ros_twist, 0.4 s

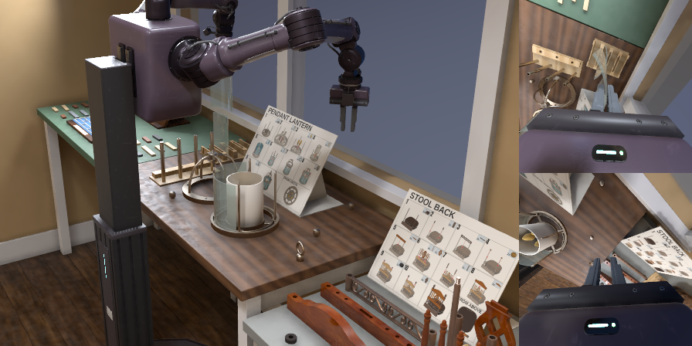R 501 -333 367, 0 0 -100, 68 -74 0, 18. L 553 487 363, 0 0 -100, 97 24 0, 5. Base. Camera -740 -1761 990, 50 78 -38, 84 -54 0

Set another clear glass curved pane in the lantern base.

right_twist: {linear: {x: -0.002, y: 0.003, z: 0.001}, angular: {x: 0.00, y: 0.00, z: 0.00}}
right_gripper: {position: 0.018}
left_twist: {linear: {x: -0.012, y: -0.037, z: 0.001}, angular: {x: 0.00, y: 0.00, z: -0.02}}
left_gripper: {position: 0.000}
cmd_vel: {linear: {x: 0.000, y: -0.001}, angular: {z: 0.000}}
